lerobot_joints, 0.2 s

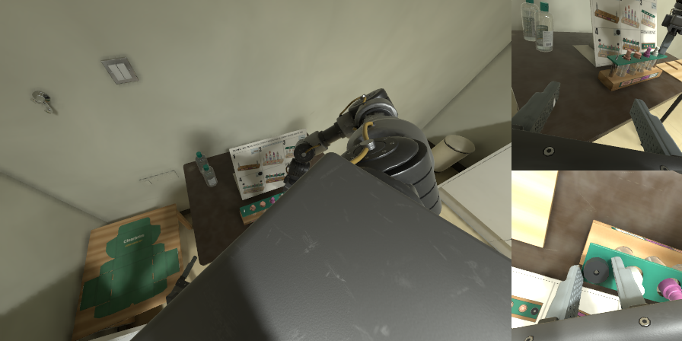R joints 45 71 -100 109 -42 -28 108, 272 -456 108, 0 0 -100, -15 99 0, 35. L joints 7 36 -82 100 18 7 -161, 295 24 147, 47 -86 -22, -88 -48 0, 83. Torso joints 929. Base. Head -44 54. Camera 103 -51 865, 42 -41 -81, -70 -72 0
{"right_j1.pos": 44.9, "right_j2.pos": 70.6, "right_j3.pos": -99.6, "right_j4.pos": 109.0, "right_j5.pos": -41.7, "right_j6.pos": -28.4, "right_j7.pos": 107.9, "right_grip.pos": 32, "left_j1.pos": 6.8, "left_j2.pos": 36.0, "left_j3.pos": -82.1, "left_j4.pos": 99.9, "left_j5.pos": 18.4, "left_j6.pos": 7.0, "left_j7.pos": -160.7, "left_grip.pos": 75, "t1.pos": 929.3, "forward.pos": 0.0, "left.pos": 0.0, "turn_left.pos": 0.0, "pan.pos": -44.2, "tilt.pos": 54.4}

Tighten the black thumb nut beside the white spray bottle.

{"right_j1.pos": 47.4, "right_j2.pos": 70.5, "right_j3.pos": -102.9, "right_j4.pos": 109.1, "right_j5.pos": -40.8, "right_j6.pos": -28.2, "right_j7.pos": 80.0, "right_grip.pos": 32, "left_j1.pos": 6.9, "left_j2.pos": 36.1, "left_j3.pos": -82.0, "left_j4.pos": 100.1, "left_j5.pos": 18.4, "left_j6.pos": 6.8, "left_j7.pos": -160.7, "left_grip.pos": 75, "t1.pos": 928.6, "forward.pos": -0.1, "left.pos": 0.0, "turn_left.pos": 0.0, "pan.pos": -44.0, "tilt.pos": 54.4}
